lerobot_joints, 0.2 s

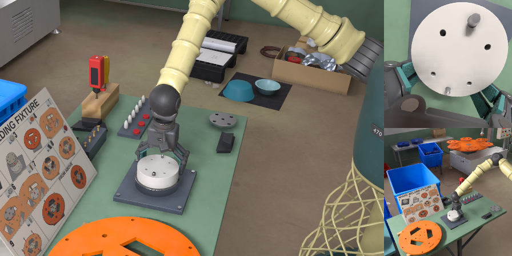R joints 125 33 31 100 -62 -57 -8, 755 -275 47, -5 -6 -100, 76 -65 0, 111. Torso joints 578. Base. Camera 1308 813 911, -44 -74 -51, -88 46 9
{"j1.pos": 125.4, "j2.pos": 33.5, "j3.pos": 30.9, "j4.pos": 100.1, "j5.pos": -61.9, "j6.pos": -57.0, "j7.pos": -7.9, "grip.pos": 99, "t1.pos": 577.8, "forward.pos": 0.0, "left.pos": 0.0, "turn_left.pos": 0.0}

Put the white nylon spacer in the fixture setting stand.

{"j1.pos": 125.5, "j2.pos": 33.5, "j3.pos": 31.0, "j4.pos": 100.1, "j5.pos": -61.9, "j6.pos": -57.0, "j7.pos": -8.0, "grip.pos": 100, "t1.pos": 578.0, "forward.pos": 0.0, "left.pos": 0.0, "turn_left.pos": 0.0}
